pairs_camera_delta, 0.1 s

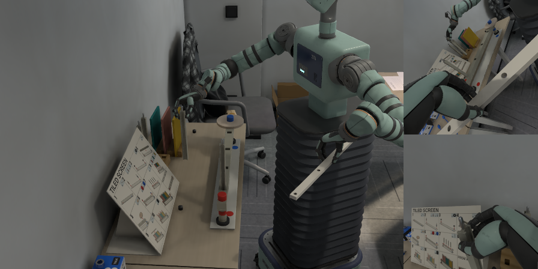R -72 -72 1847, -7 88 -47, -99 -1 13, 15, tips 12 27 104, 19 55 104, 3 55 103. L 399 75 1484, 4 87 49, 80 26 -54, 17, tips 12 -27 106, 18 -56 105, 4 -57 107. Base. Camera 1146, -4 -87 -49

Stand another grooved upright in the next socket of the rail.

R: position x=+43 y=-1 z=-29 rotation rx=-0.4 ry=-0.7 rz=-0.7 grip=-15 thumb thumb_x=+1 thumb_y=+12 thumb_z=-4 index index_x=+0 index_y=-5 index_z=-2 middle middle_x=+1 middle_y=-5 middle_z=-2 | L: position x=+0 y=-1 z=+0 rotation rx=-0.1 ry=+0.0 rz=+0.0 grip=-15 thumb thumb_x=+0 thumb_y=-15 thumb_z=-4 index index_x=+0 index_y=+7 index_z=-2 middle middle_x=+0 middle_y=+8 middle_z=-3 | base forward=+0 left=+0 turn_left=+0.0
